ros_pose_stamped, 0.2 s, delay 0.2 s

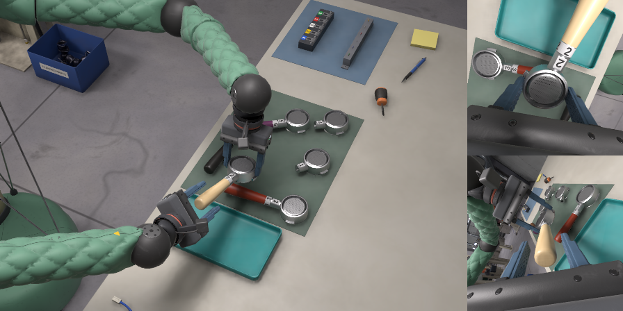R 907 108 167, 0 94 -34, 71 -24 -66, 54. L 905 257 126, 0 -21 -98, -98 -19 4, 69. Camera 1434 -529 1291, -37 53 -77, 84 54 -3
right_pose: {position: {x: 0.9066, y: 0.1077, z: 0.1666}, orientation: {x: -0.755, y: -0.314, z: -0.220, w: 0.532}}
right_gripper: {position: 0.0541}
left_pose: {position: {x: 0.9052, y: 0.2571, z: 0.1256}, orientation: {x: 0.769, y: -0.631, z: 0.066, w: 0.082}}
left_gripper: {position: 0.0690}

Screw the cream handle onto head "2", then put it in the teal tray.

right_pose: {position: {x: 0.9052, y: -0.0059, z: 0.1948}, orientation: {x: -0.755, y: -0.314, z: -0.220, w: 0.532}}
left_pose: {position: {x: 0.9062, y: 0.2545, z: 0.1283}, orientation: {x: 0.760, y: -0.641, z: 0.070, w: 0.083}}
left_gripper: {position: 0.0590}
